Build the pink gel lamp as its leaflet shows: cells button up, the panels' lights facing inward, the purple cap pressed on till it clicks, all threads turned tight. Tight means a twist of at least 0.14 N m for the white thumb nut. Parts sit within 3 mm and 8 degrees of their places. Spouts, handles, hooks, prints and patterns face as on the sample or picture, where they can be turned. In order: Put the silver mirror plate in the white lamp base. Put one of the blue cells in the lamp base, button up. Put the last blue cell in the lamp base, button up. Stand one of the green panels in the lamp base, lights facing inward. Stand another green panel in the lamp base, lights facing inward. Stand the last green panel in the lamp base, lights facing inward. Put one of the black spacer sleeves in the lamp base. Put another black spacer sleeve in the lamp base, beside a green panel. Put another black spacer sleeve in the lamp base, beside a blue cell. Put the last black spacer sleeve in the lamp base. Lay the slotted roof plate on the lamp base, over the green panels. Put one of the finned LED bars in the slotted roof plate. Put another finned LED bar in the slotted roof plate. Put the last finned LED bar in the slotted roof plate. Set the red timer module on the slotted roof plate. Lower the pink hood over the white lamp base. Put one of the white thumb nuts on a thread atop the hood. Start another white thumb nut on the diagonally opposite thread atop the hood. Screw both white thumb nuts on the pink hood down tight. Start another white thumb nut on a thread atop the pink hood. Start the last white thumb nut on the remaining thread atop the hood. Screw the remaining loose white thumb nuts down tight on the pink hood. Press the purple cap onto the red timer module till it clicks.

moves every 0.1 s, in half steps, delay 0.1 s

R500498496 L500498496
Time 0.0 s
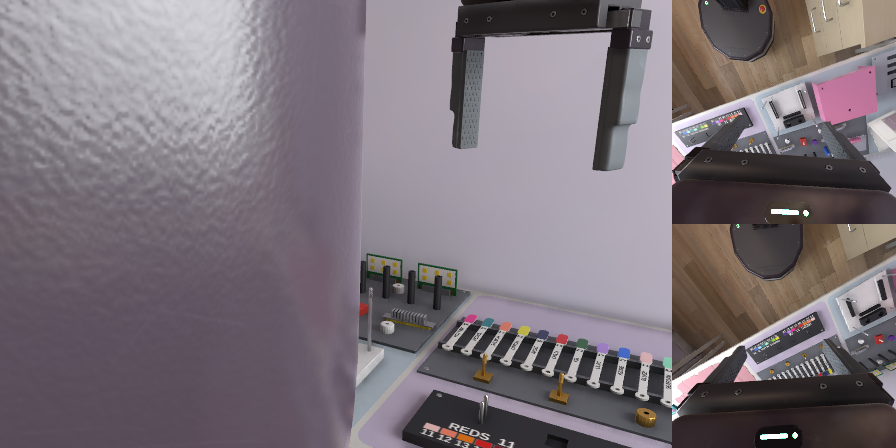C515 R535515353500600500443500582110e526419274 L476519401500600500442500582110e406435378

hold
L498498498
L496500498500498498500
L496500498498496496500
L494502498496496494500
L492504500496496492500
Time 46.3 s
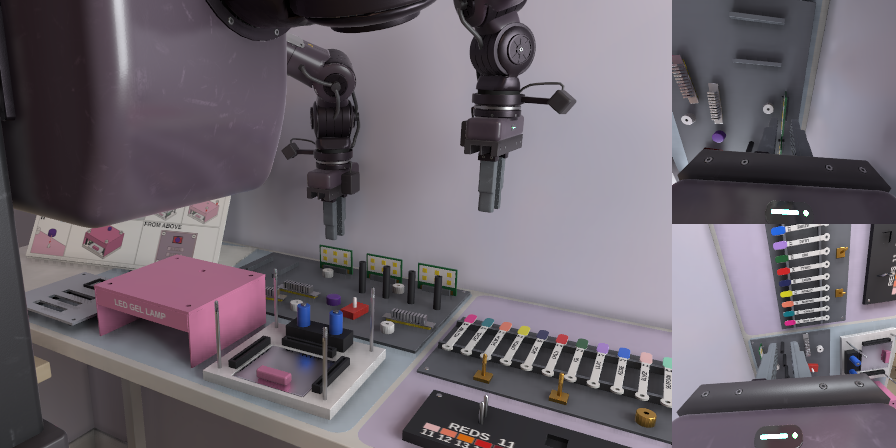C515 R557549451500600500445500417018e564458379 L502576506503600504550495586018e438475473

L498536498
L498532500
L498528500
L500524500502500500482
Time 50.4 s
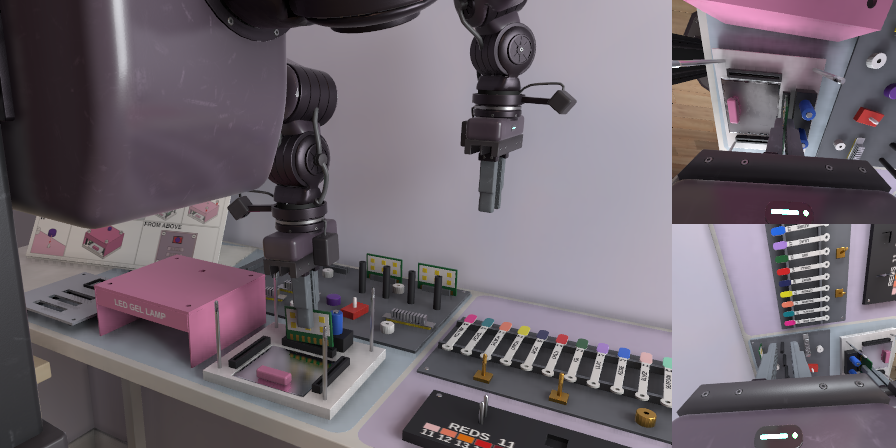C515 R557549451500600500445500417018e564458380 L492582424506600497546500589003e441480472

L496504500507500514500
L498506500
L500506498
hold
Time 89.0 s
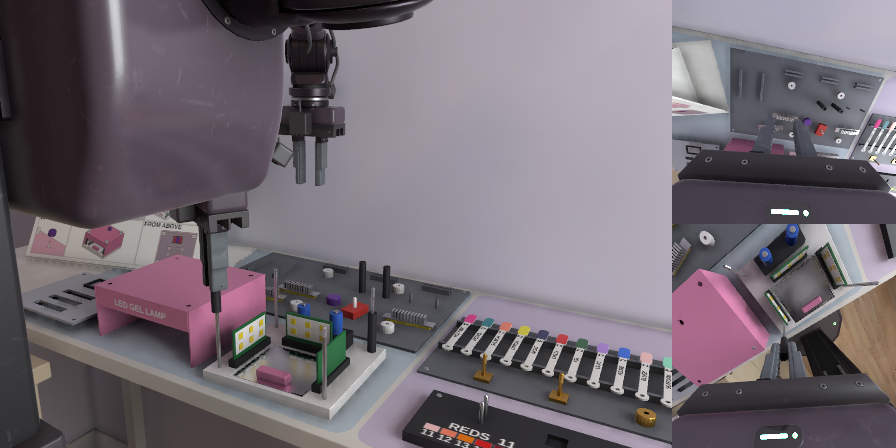C515 R465567412500600501553501415011e531464409 L491549495500600500591499458026e424453472

R500562498
R500544496
R502532496
R500522496
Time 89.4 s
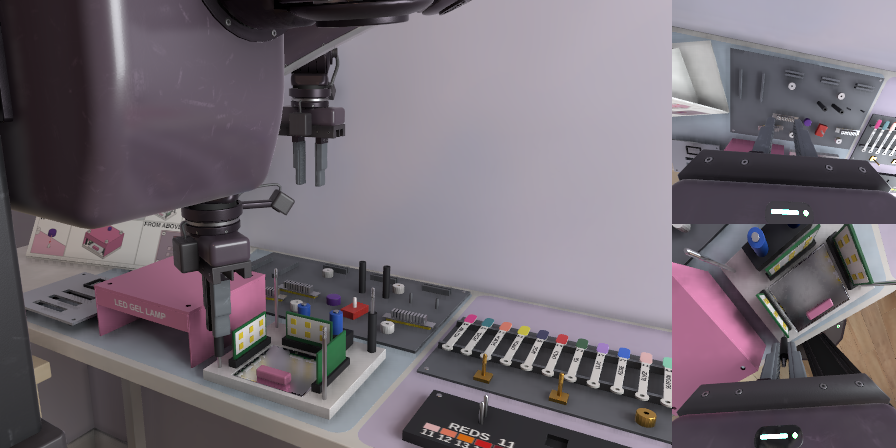C515 R465580412500600501553501415010e528473411 L491550495500600500591499458026e424453472

R500510498
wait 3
R500500496500500500510
hold
hold
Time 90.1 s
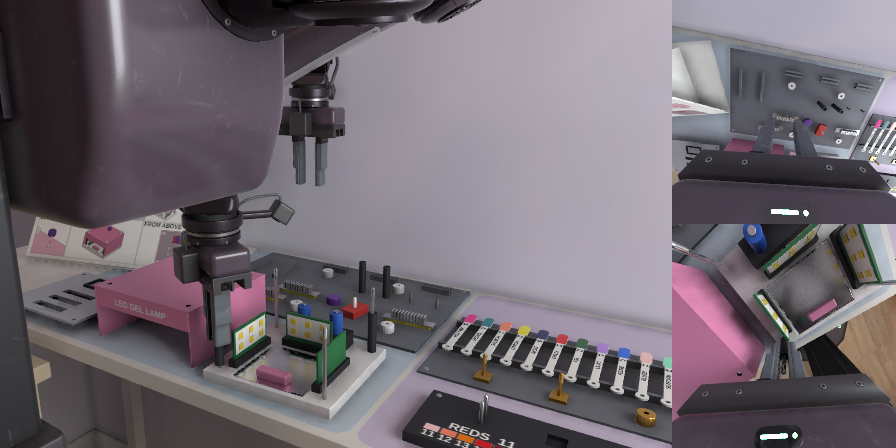C515 R465583412500600501553501415010e528475411 L491550495500600500591499458026e424453472

R502498498
hold
hold
R500482498e502480498 L513498487
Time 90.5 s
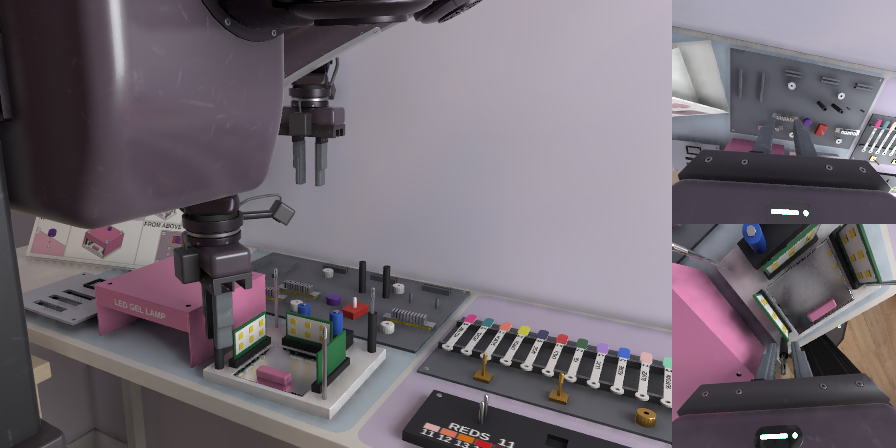C515 R465582412500600501553501415020e528475411 L491550495500600500591499458026e424453472

R500450498e506464494 L537496472
R508418498500500500540 L560512459
R524398499500500500540 L575542448
R556414503500500500533 L573572448
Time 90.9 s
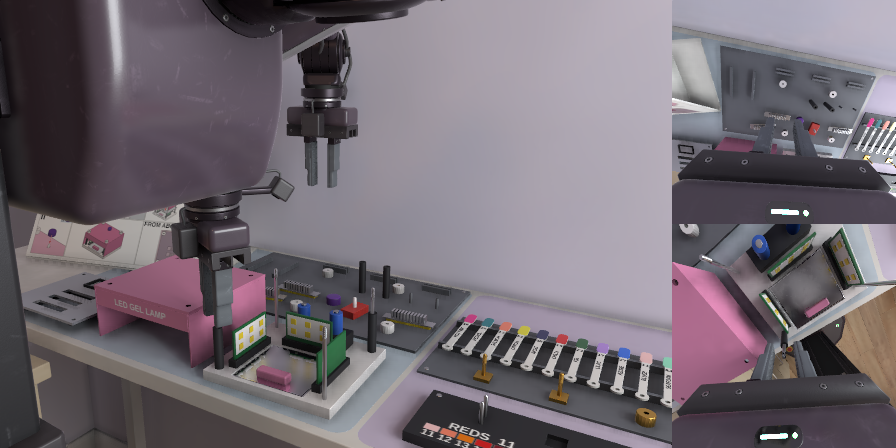C515 R466569412500600501553501415041e533464408 L500552489500600499591499458026e435456470

R598456507 L560592459
R625490511 L542590470
R631500511 L527572481
R629500509e583486408 L513544487
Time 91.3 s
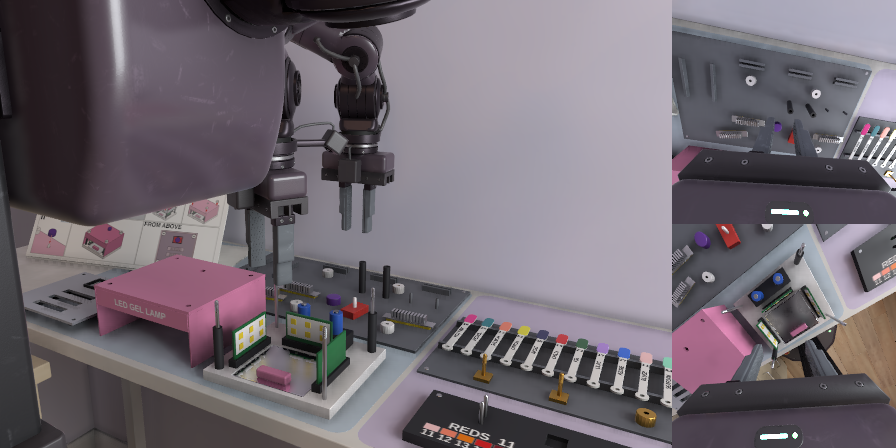C515 R489561415500600501553501415067e554459392 L512571481500600499591500458026e447469468

R629498509e569486406
R629496509e557492409 L498500498
R629498511
R629500511
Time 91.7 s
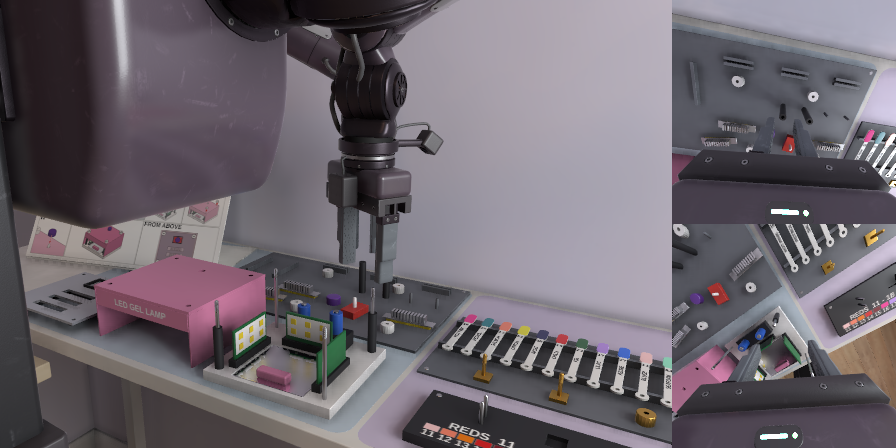C515 R514561418499600501553501415067e565457376 L514574480500600500591500458026e447470467

R629500511
R629498511
R627498511e516516459 L496498498
R609498510e511518475
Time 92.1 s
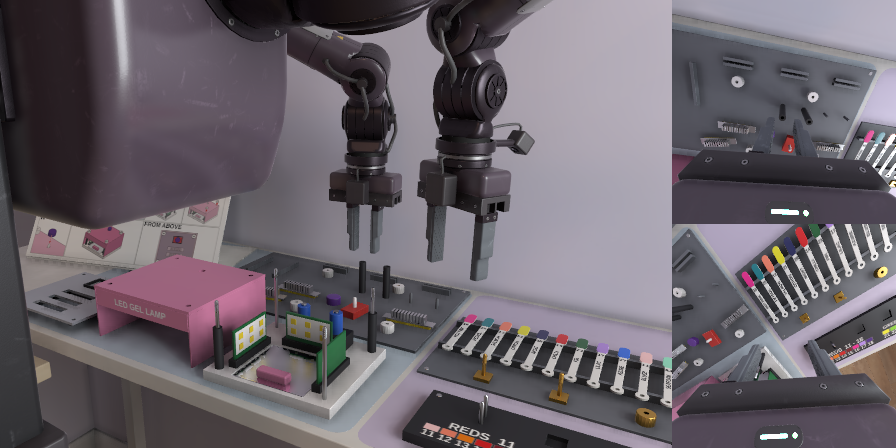C515 R546561421499600500553501415067e573459358 L514575480500600500591500458026e447470467

R583498508
R550498505
R518498501
R500498500
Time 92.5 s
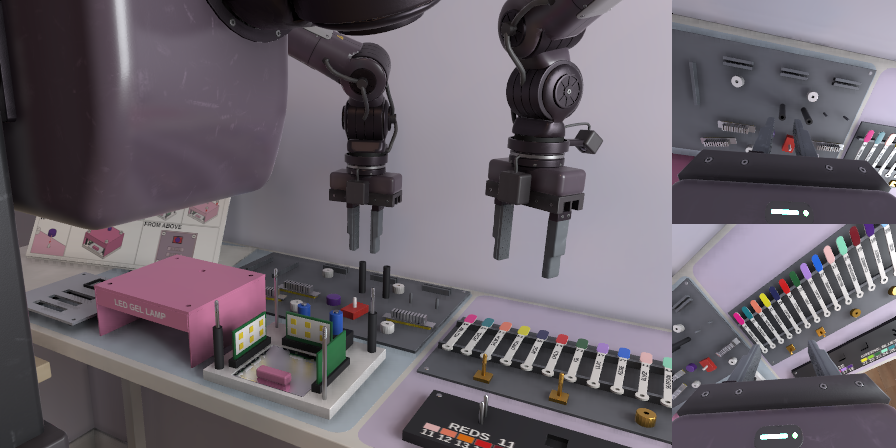C515 R562561423499600500553501415067e574460356 L514575480500600500591500458026e447470468

hold
hold
hold
hold
R494498502 L494498500
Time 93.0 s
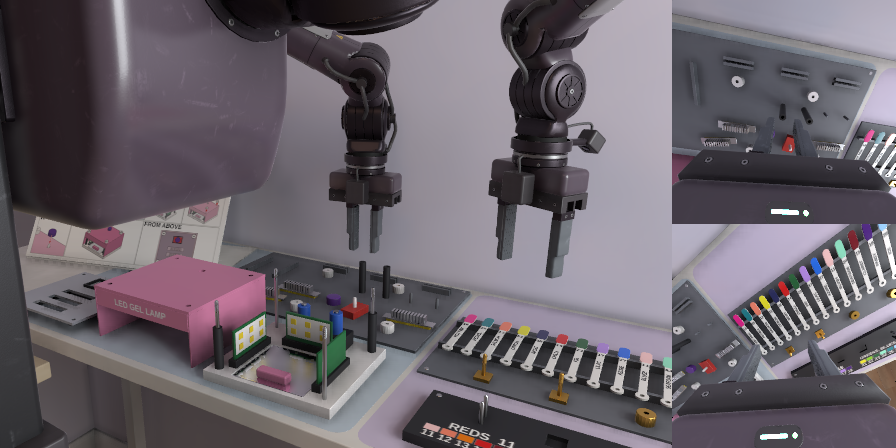C515 R563561423500600501553501415067e574460355 L514575480500600500591500458026e447470467

hold
hold
hold
hold
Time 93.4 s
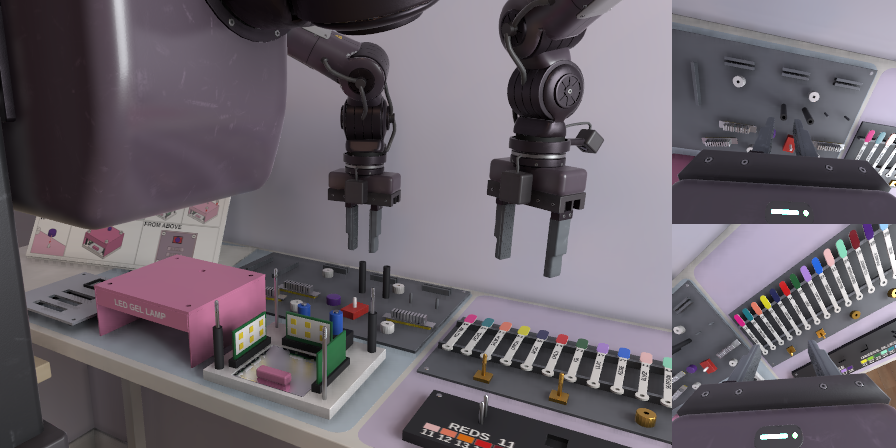C515 R562561423500600501553501415067e574460356 L513575480500600500591500458026e447470468

L496520500
L496540500
L496546500
L498538500500500500474
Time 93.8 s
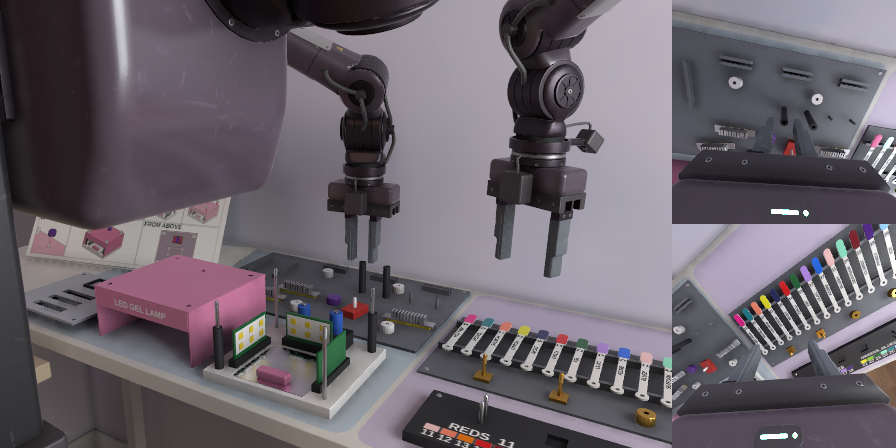C515 R562561423500600501553501415067e574460356 L513580480500600499591500458026e448473468

L498520500
hold
L496498500
hold
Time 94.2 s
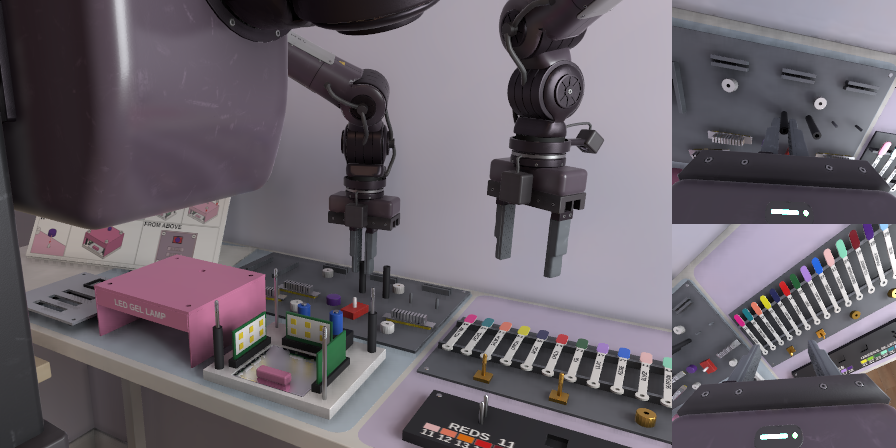C515 R562561423500600501553501415067e574460356 L513584480500600499591500457011e449477467

hold
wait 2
L498474498
L494450496e492466502
L481436481e478452507
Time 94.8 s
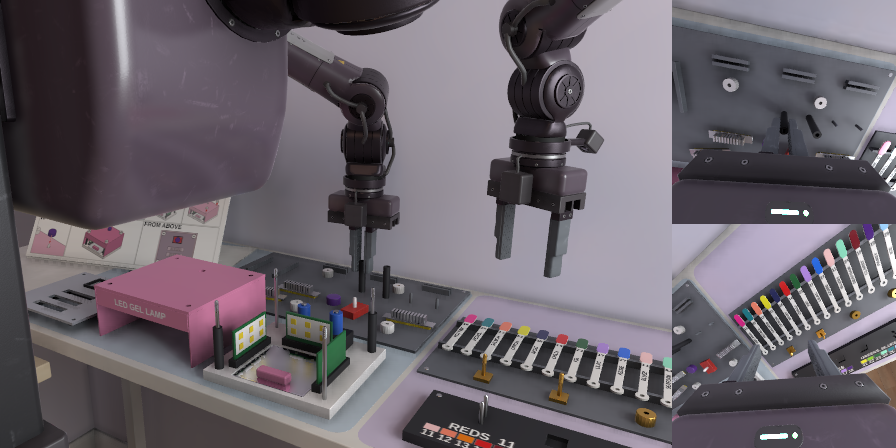C515 R562561423500600501553501415067e574460356 L513583481500600499591500458011e449475467

L464434460500502500500
L445432439
L430432424500502500500
L423442414498504500500
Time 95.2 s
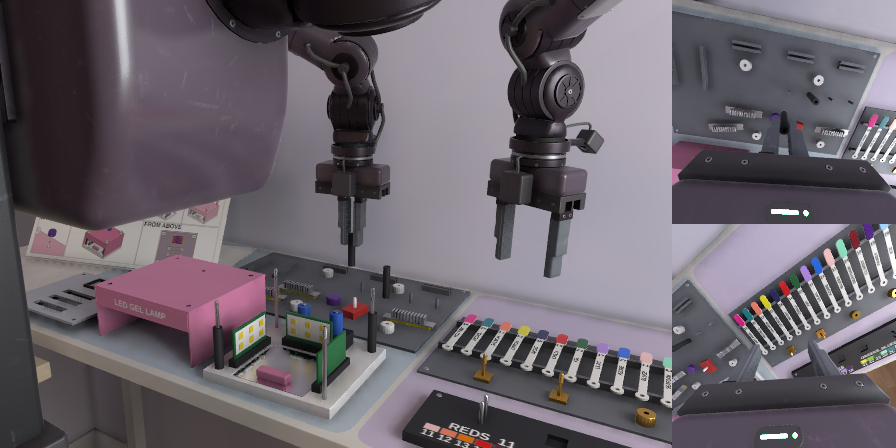C515 R562561423500600501553501415067e574460356 L505566470501600500590500457011e435461471

L419454408e444468509
L417470406498504502500e452476507
L421482406e462488506
L436494425e474498505
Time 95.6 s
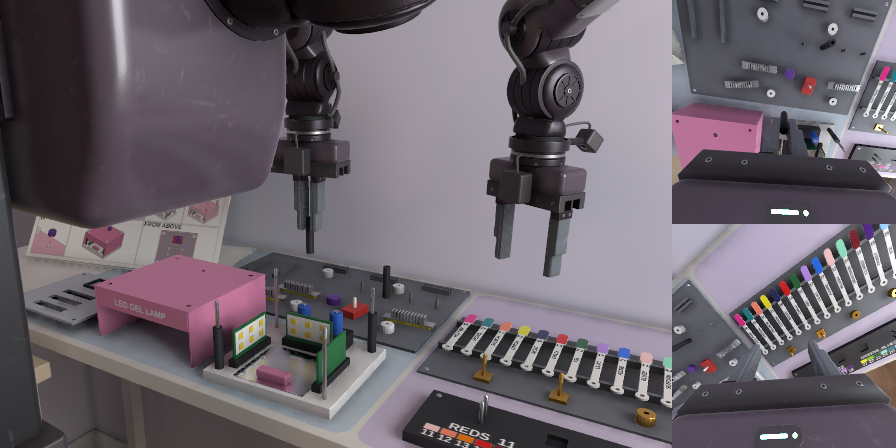C515 R562561423500600501553501415067e574460356 L488558450501600500589499454011e423456473

L455502450500502500500
L477504475
L492502492
hold
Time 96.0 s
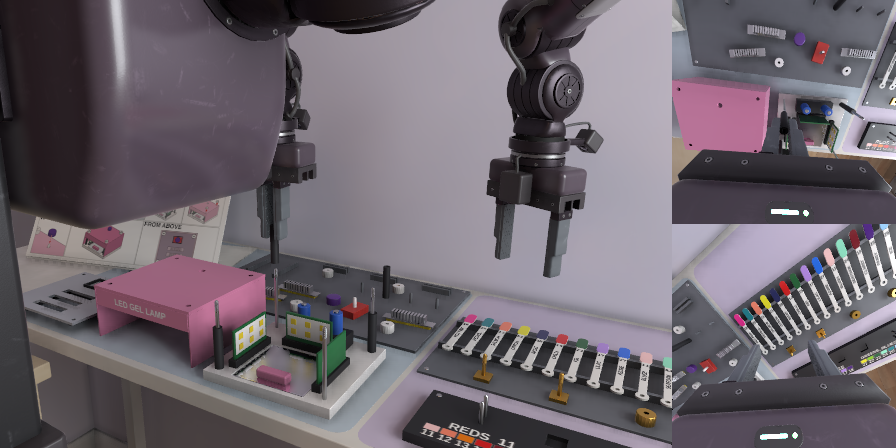C515 R562561423500600501553501415067e574460356 L480558441501600500588499453011e421456473

L498500498
hold
L498502498
L500504498
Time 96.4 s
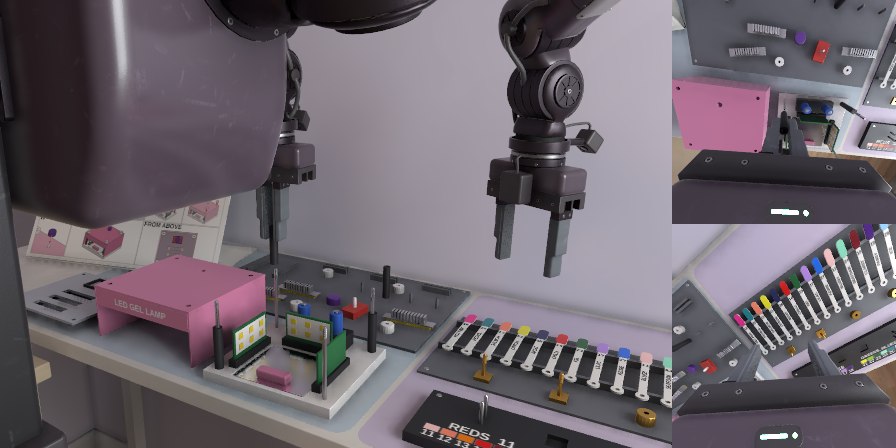C515 R562561423500600501553501415067e574460356 L480558441500600500588499453011e421456474

L500506498
L498508500
L498508500
L498508500
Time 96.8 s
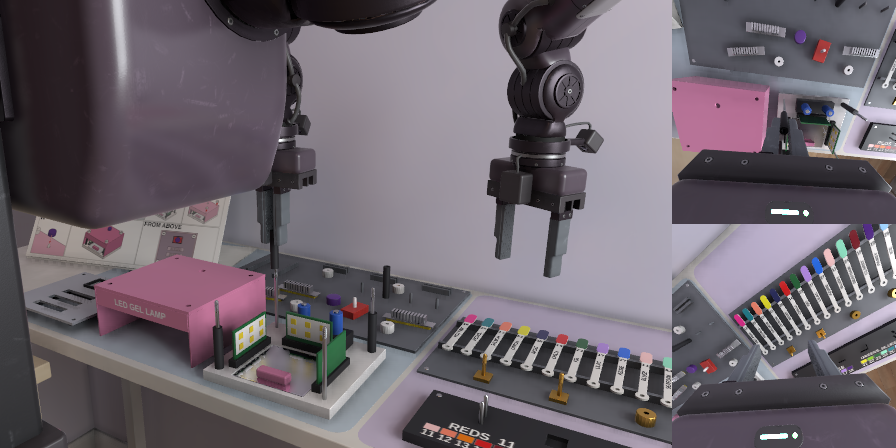C515 R562561423500600501553501415067e574460356 L480560441500600499588500453011e422457474

L498508498
L498508498
hold
hold
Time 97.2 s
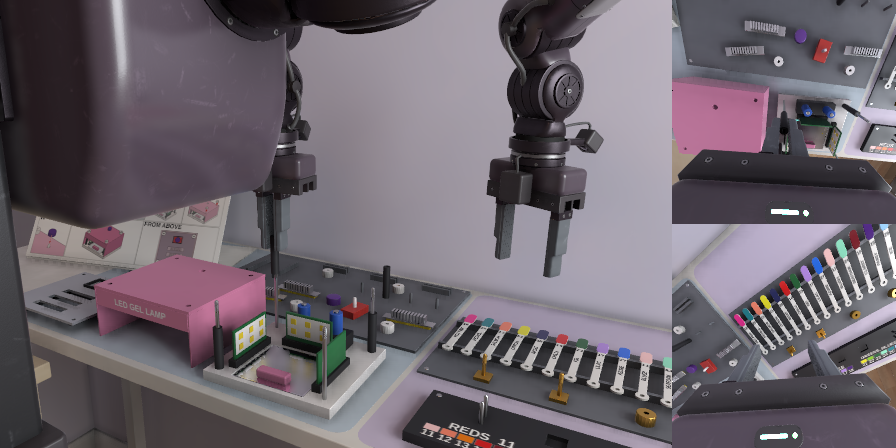C515 R562561423500600501553501415067e574460356 L480562441500600500588499453011e423458474

hold
L498520500
L498544500
L498562498
L498572498
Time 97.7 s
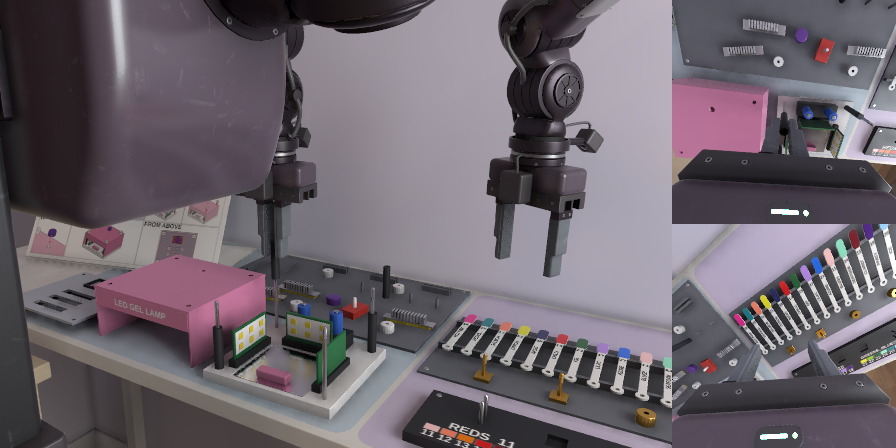C515 R562561423500600501553501415067e574460356 L480566441500600500588499453011e424461474

L498560500e520532501
L498544500
L498530498
L498520498
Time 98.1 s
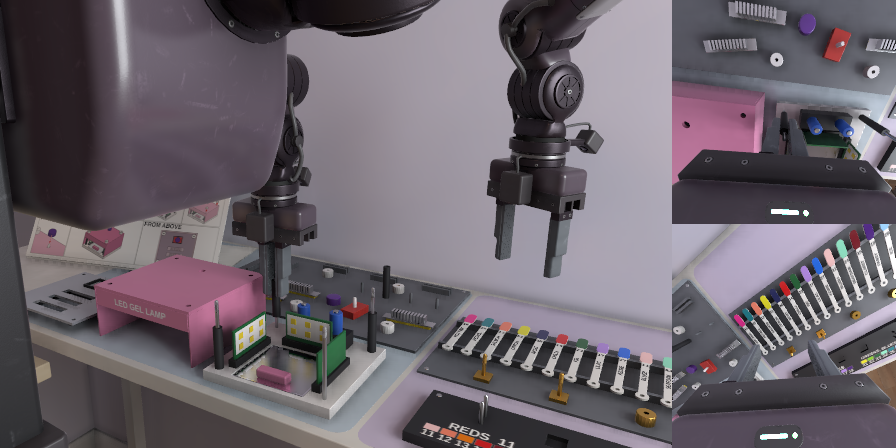C515 R562561423500600501553501415067e574461356 L480579441500600499588500453011e428469475

L496512498
hold
hold
hold
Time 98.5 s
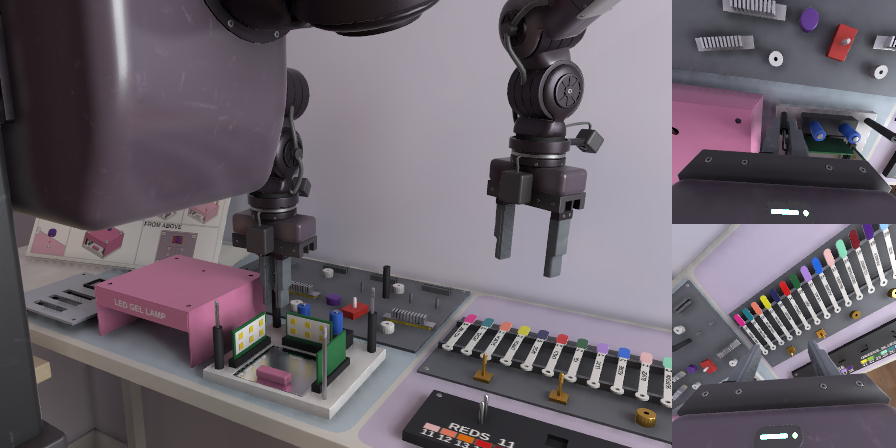C515 R562561423500600501553501415067e574460356 L480582441500600500588499453011e429471475

L498498498500500500510
hold
hold
hold
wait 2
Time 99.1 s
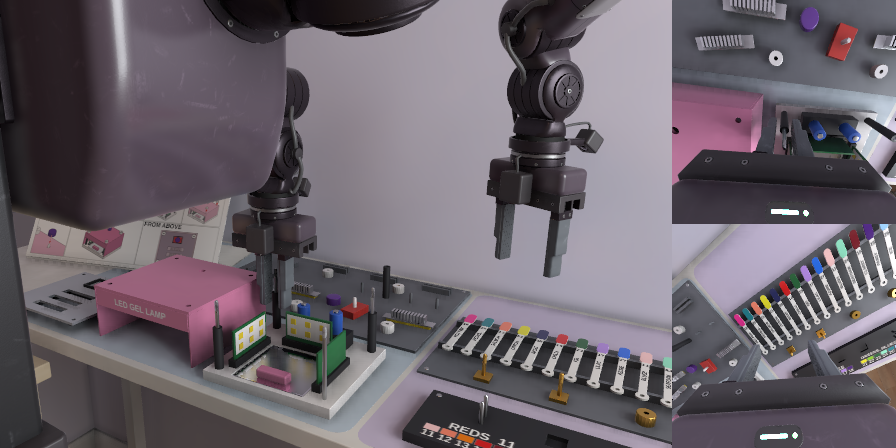C515 R562561423500600501553501415067e574460356 L480582441500600500588499453021e429471475

L498484500
L498460500
L500430502
L504406504
